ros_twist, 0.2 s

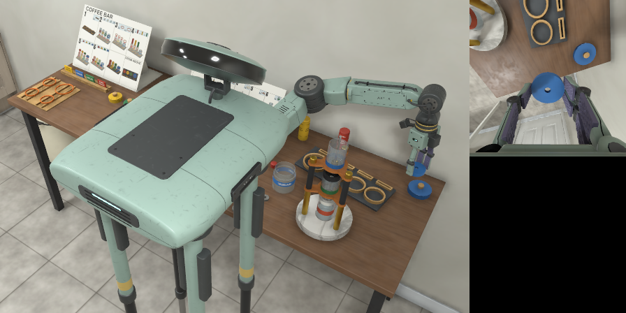R 616 -451 227, -3 -10 -99, 94 -34 0, 55. Base. Camera -654 -571 1253, 63 40 -66, 55 -84 2

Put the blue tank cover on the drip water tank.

twist: {linear: {x: -0.089, y: 0.105, z: 0.183}, angular: {x: 0.00, y: 0.00, z: 0.00}}
gripper: {position: 0.049}
cmd_vel: {linear: {x: 0.000, y: 0.000}, angular: {z: 0.00}}
